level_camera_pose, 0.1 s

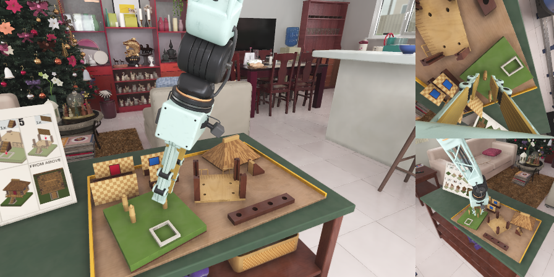R -114 347 501, -32 94 8, -24 0 -97, 35. Base. Camera 435, 0 39 92, 100 1 0
R472587375468594508476500403035 B500500500

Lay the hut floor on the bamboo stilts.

R475578377467594505481499402035
